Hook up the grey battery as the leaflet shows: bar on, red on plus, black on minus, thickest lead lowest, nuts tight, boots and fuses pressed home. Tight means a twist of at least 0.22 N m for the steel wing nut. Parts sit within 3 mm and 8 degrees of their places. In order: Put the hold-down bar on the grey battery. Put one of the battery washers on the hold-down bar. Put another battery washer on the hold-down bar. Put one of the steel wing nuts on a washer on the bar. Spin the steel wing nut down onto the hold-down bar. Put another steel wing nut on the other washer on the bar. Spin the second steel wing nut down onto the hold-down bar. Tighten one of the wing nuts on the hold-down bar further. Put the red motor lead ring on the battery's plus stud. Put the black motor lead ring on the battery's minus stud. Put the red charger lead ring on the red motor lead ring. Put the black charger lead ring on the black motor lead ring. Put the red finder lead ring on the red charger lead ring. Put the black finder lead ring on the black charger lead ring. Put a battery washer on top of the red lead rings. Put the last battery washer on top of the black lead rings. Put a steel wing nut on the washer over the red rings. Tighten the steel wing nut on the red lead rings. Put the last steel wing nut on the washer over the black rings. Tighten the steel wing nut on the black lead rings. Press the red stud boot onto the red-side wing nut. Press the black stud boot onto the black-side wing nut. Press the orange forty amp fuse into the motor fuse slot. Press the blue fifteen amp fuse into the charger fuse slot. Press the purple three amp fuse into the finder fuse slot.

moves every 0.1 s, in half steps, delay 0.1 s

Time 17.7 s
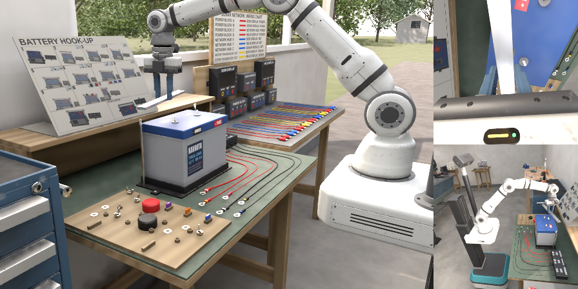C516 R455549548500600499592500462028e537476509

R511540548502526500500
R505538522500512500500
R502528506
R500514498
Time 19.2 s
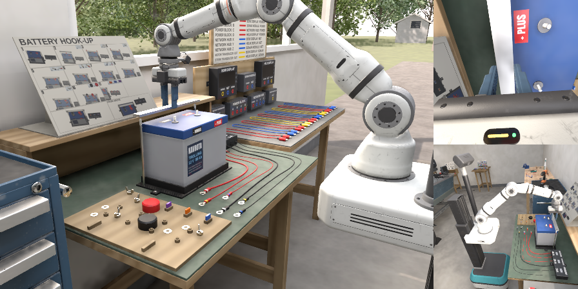C516 R457558558499600499584500446028e536479513

R502502498
R500506500
R500508500
R500510500
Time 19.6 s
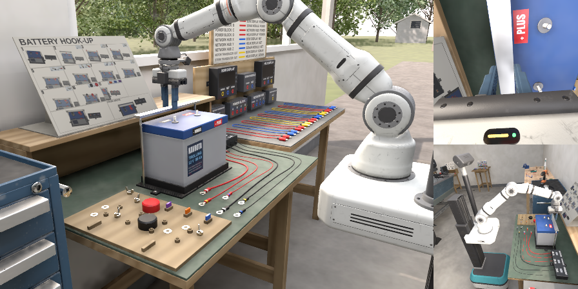C516 R457560557499600499584500446028e536479513

R502508498
R502508498
R500508500
R500508500
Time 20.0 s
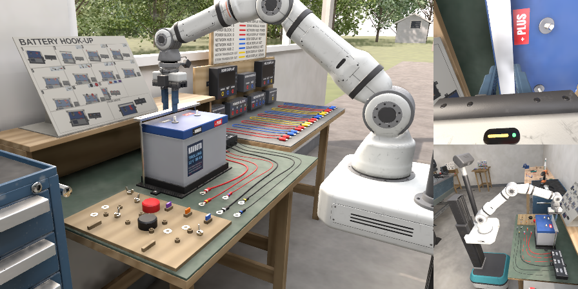C516 R457562557500600499584500446028e535480514

R500508500
R502508500
R502508500
R500508500
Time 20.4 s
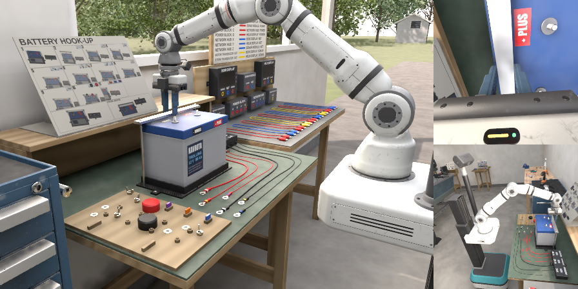C516 R457564557499600500584500446028e535480514

R500506500
hold
hold
hold
R500500498500500500513
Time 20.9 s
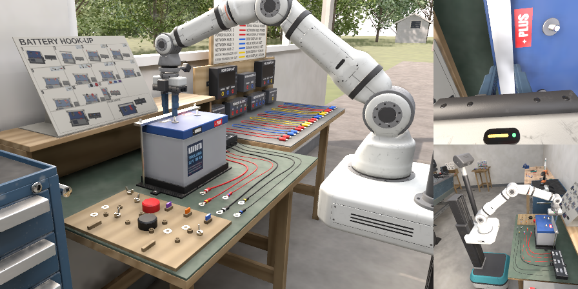C516 R457565558500600500584500446028e535480514

hold
hold
hold
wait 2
R500480500
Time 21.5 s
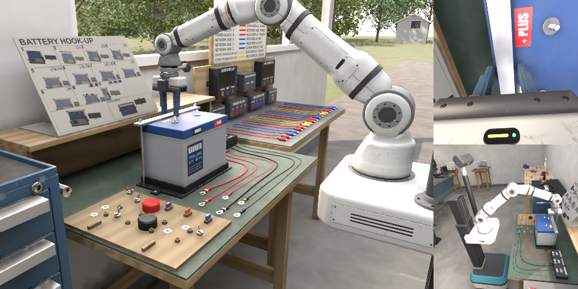C516 R457565557500600500584500446041e535480514

R498458494
R485436472500494500500
R470426445502486500491
R454436419502478500500
